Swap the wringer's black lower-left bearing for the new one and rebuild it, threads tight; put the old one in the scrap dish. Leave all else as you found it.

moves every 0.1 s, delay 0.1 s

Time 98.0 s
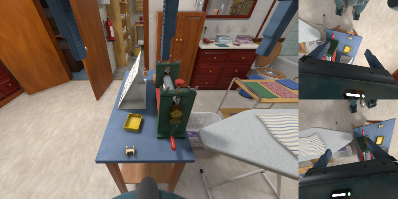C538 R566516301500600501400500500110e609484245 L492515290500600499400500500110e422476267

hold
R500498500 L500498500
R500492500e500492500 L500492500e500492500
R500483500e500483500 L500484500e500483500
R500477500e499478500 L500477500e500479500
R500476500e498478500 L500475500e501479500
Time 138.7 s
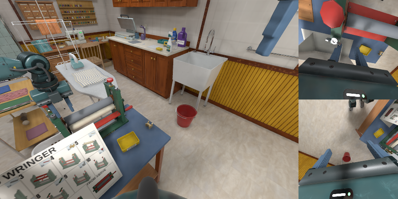C538 R566516302500600501400500500110e609484245 L412588340502600500571498570040e378527272

L480500514
L485500504
L486500493
L486500486
L491500485
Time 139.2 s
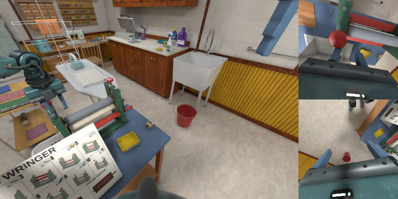C538 R566516302500600501400500500110e609484245 L403588340502600501571498570040e376528269

L498500486
L510500483
L519500480
L519499486
L515499497
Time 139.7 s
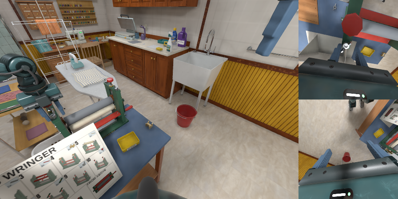C538 R566516302500600501400500500110e609484245 L408588332502600501571498570040e373529264

L515500507e507493512
L515500514
L510499515
L502500514
L489500517
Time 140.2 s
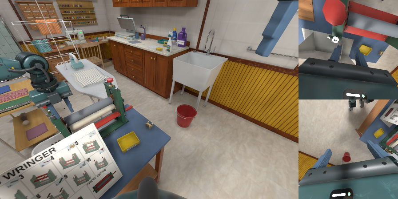C538 R566516302500600501400500500110e609484245 L413588338502600500571498570040e377526271

L480500520
L480500513
L485500503
L486500493
L486500487
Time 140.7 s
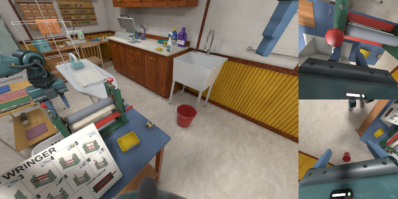C538 R566516301500600501400500500110e609484245 L404588342502600501571498570040e377527271

L490500485
L499500486
L511500483
L517500481500500500492
L507499491
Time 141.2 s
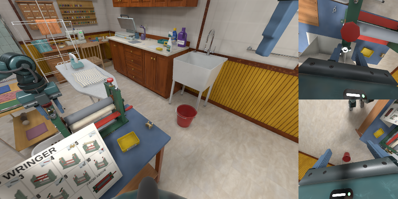C538 R566516302500600501400500500110e609484245 L406588333502600501571498570037e373529264

L494500502499500500487
L491501504
L495500501500500500500
hold
hold
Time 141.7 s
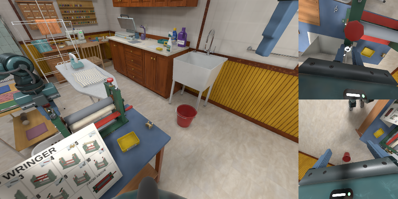C538 R566516302500600501400500500110e609484245 L403588333502600500571499570024e373529263

L500500500500500500487
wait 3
L500501500500500500494
hold
hold
L500493501
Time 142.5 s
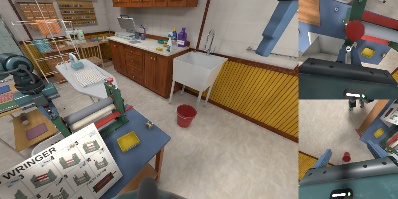C538 R566516302500600501400500500110e609484245 L403588333501600500571499570016e373529263

L499486500500502500500
L494489497500506500500e498497494
L486500493500509500500e496500490
L477514490500515500500
L470527488500522500500
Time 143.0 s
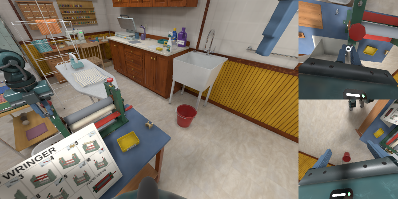C538 R566516302500600501400500500110e609484245 L397586330502600500581499559016e371530259

L468535487500525500500
L468539487499526501500
L468540489500527501500
L469541490500527500500
L470542490500527500500
